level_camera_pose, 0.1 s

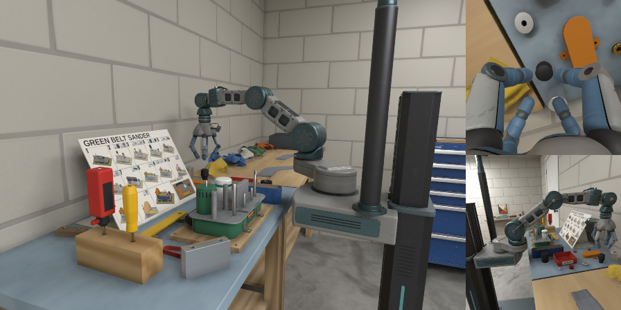R -132 246 1441, 0 100 0, -100 0 -1, 50, tips 0 -35 157, 34 0 158, 0 35 157, -34 0 158. Base. Camera 370, 0 17 99, 100 -1 0
R467561610500600500400500499050t500500500i500500500m500500500r500500500 B500500500

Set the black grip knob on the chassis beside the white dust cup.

R467568610500600500400500499050t500501501m500501500
